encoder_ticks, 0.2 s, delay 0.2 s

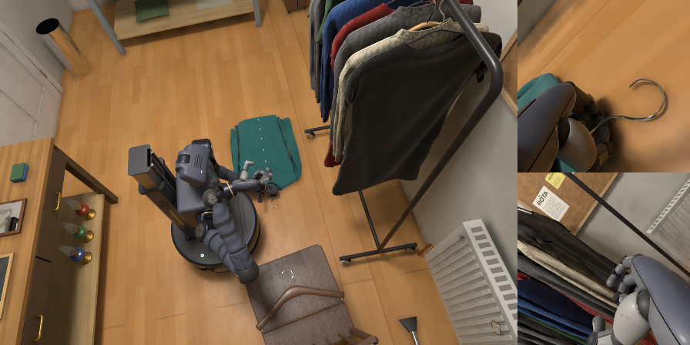R joints 130 50 -48 120 -106 90 -32, 367 -135 1060, 59 81 1, 81 -59 -3, 28, tips 16 17 107, 16 76 108, 6 44 74, -10 40 66, -22 39 60. L joints -7 14 -24 67 -21 -23 43, 385 210 -6, 1 3 -100, -100 2 0, 0, tips 18 -37 104, 20 -48 105, 6 -44 69, -10 -40 62, -21 -39 56. Torso joints 204. Camera 388 -767 2151, -3 48 -88, 98 -16 -12
3525,2617,1503,3411,837,3074,1685,28,16,17,107,16,76,108,6,44,74,-10,40,66,-22,39,60,1968,2205,1777,2808,1814,1788,2542,0,18,-37,104,20,-48,105,6,-44,69,-10,-40,62,-21,-39,56,204

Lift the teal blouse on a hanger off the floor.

3525,2616,1502,3411,837,3074,1685,28,16,17,106,16,77,108,7,44,75,-10,40,67,-21,39,60,1969,2227,1758,2828,1857,1774,2534,0,21,-58,92,24,-29,92,6,-44,65,-10,-40,58,-21,-40,53,203
